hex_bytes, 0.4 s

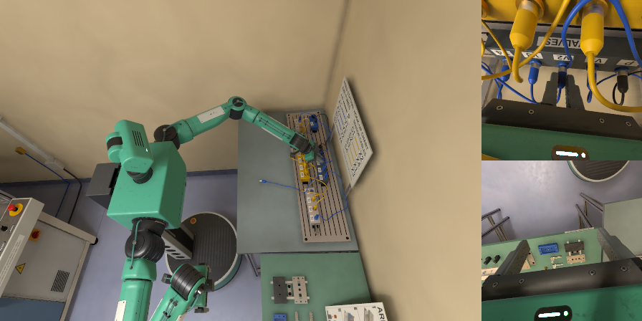R -231 925 96, 0 100 0, 0 0 100, 110. L 312 1210 776, 68 73 -11, 17 -1 99, 13. Base. Camera 1298, -10 83 55, 99 12 0

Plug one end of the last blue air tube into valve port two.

8008008008008008000007EA80580C7F47D0805FFF800800800
